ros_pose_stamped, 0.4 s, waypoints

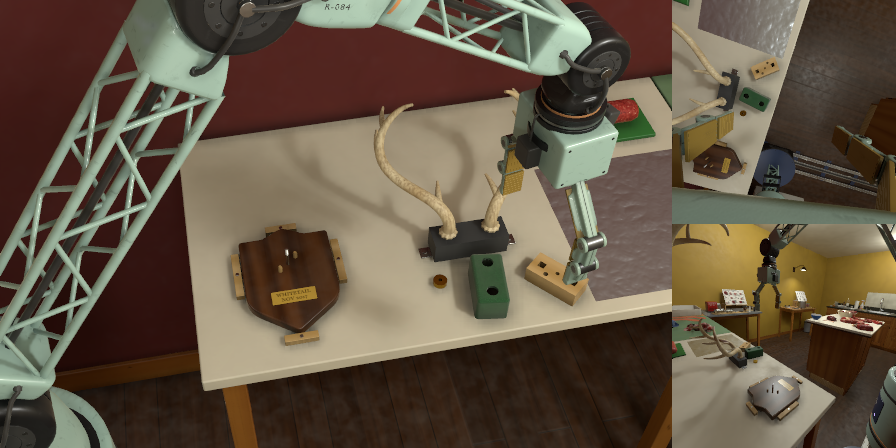R 823 -2 295, 0 0 -100, 0 -100 0, 176. Camera 244 -718 1312, 22 62 -75, 93 -36 -2
pose: {position: {x: 0.8228, y: -0.0023, z: 0.2946}, orientation: {x: 1.000, y: 0.000, z: -0.001, w: 0.002}}
gripper: {position: 0.1759}

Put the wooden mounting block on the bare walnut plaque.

pose: {position: {x: 0.8205, y: 0.0625, z: 0.2946}, orientation: {x: 0.999, y: 0.039, z: 0.000, w: 0.000}}
gripper: {position: 0.1760}
